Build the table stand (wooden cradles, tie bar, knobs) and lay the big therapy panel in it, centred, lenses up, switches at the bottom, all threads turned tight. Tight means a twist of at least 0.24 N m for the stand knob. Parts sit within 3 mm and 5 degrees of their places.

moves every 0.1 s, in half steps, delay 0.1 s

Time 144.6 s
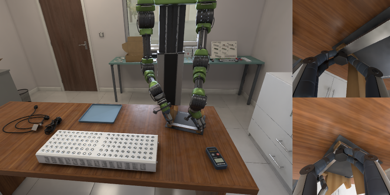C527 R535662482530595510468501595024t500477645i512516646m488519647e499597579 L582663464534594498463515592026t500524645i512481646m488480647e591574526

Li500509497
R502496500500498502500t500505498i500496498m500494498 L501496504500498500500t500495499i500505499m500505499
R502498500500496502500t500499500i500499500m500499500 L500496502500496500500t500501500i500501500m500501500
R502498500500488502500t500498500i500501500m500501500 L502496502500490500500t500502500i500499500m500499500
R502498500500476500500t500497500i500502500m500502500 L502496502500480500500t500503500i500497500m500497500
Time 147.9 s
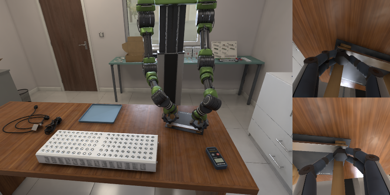C527 R535662482510595529407499536026t500475645i512518646m488517646e502593557 L582663464526594523409516539026t500525645i512482647m488482647e597571521

R494496503498650498500 L495494509500632500500t500487496i500510496m500511496
R494496503498642500500 L495494509500624500500
R496496503496602499500 L497494508502590500500
R496496501496558499500 L497494507502552500500t500489497i500510497m500509497
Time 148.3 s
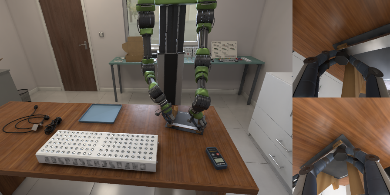C527 R535662483527595516452499588026t500475645i512518646m488518646e500597572 L582663464534594503449516584025t500525645i512482646m488483647e593572523

L499494504t500488496i500511496m500511496
Li500512496
R496496499498502502500 Lt500489497
hold
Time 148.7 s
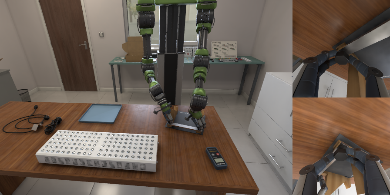C527 R535662483530595510468500595026t500476645i512519646m488518647e499597579 L582663464534594499462515591025t500524645i512481647m488482647e591573525

hold
R496496499
Rt500506499i500495499m500495499 Lt500494498i500506498m500506498
R496496499500496502500t500499500i500499500m500499500 L499496504500496500500t500500499i500500501m500501500
R496496499500488502500t500499500i500501500m500501500 L498496502500490500500t500502500i500498500m500499500
R496498499498476502500t500497500i500503500m500503500 L498496502500480500500t500503500i500498500m500498500
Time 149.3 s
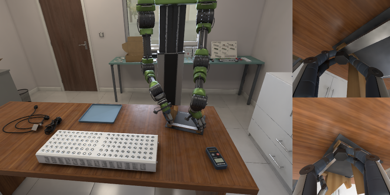C527 R535662483530595510468500595028t500474645i512520646m488519647e499597578 L582663464534594499462515591028t500525645i512480647m488481647e591573525

R498500498498450502500t500497500i500504500m500504500 L500498500500456498500t500504500i500497499m500497499
R500500498500414502500t500496500i500506500m500507499 L500498498498426498500t500505500i500493499m500492499
R503500495500386502500t500498500m500507499 L502498498500402498500t500502500m500491499
R505498495500370500500t500501500i500504500m500505499 L504498497500388500500t500500501m500494500
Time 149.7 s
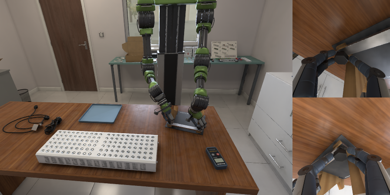C527 R535662483526595516448500586035t500471645i512524647m488524647e500597574 L582663464534594505445515582035t500529645i512477647m488477647e592570522

R506496497500364498500t500501500m500502500 L506498497500382502500i500498500m500498500
R506496499500362498500 L506498499500380502500m500501500
R506494501500362498500 L506496501500378500500
R507496503500362500500 L504496501500380500500
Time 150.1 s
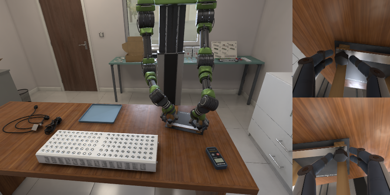C527 R535663482506595530402499521040t500471645i512527647m488529647e503591551 L582663463523594526405516527040t500529646i512472646m488472647e599573523

R507496503500362500500 L505496503500380500500
R507496503502362500500 L505498503500380500500
R507496503502384500500 L505498503500400500500
R505496503502426500500 L503498504500434500500
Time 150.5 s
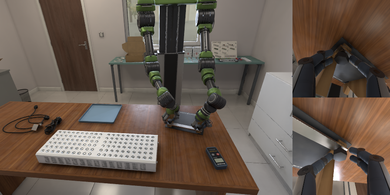C527 R535662482486595527410499456040t500471645i512527647m488529647e508585541 L583663463505594535406516470040t500529646i512472646m488472647e604580531

R503496504502464500500
hold
L496498503498498500500
L498498502
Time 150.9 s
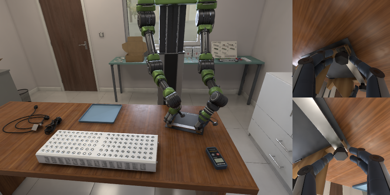C527 R536662482478595522429500429040t500471645i512527647m488528647e513582537 L583663463495594535418516444040t500529646i512472646m488472647e605584537

hold
hold
Rt500504500i500496500m500496500 Lt500495500i500504500m500504500
R498500502500504500500t500505500i500495500m500495500 L500498502500502500500m500505500
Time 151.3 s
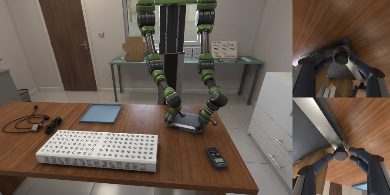C527 R536662482478595522429500429040t500471645i512527647m488528647e513582537 L583663463494594534418515444040t500529646i512472646m488472647e605584538

R498500502500508500500t500505500i500495500m500495500 L498498502500506500500t500495500i500504500m500505500
R498500500500518500500t500499500i500495500m500495500 L498498502500516500500t500499500i500504500m500505500
R496500499498546500500i500495500m500495500 L498498502500540500500i500504500m500505500
R494498499498580500500i500495500m500495500 L496498503500568500500i500504500m500505500
